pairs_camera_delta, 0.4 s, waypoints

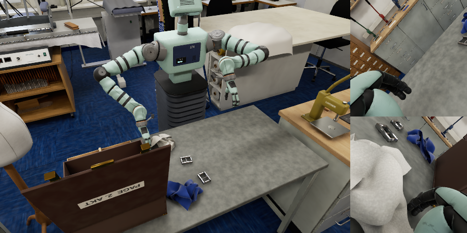R -161 164 1313, 2 80 60, 31 56 -77, 65, tips 12 0 104, 18 77 106, 4 78 105. L 302 -80 1223, 2 80 60, -38 -55 74, 65, tips 13 -1 104, 18 -78 105, 3 -78 105. Base. Camera 935, -2 -80 -61

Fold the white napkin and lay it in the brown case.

R: position x=-1 y=+1 z=+0 rotation rx=+0.0 ry=+0.0 rz=+0.0 grip=-65 thumb thumb_x=+4 thumb_y=+47 thumb_z=-10 index index_x=-1 index_y=-29 index_z=-4 middle middle_x=+0 middle_y=-19 middle_z=-2 | L: position x=+0 y=+0 z=+0 rotation rx=+0.0 ry=+0.0 rz=+0.1 grip=+1 index index_x=+0 index_y=+0 index_z=+0 middle middle_x=+0 middle_y=+0 middle_z=+0 | base forward=+0 left=+0 turn_left=+0.0
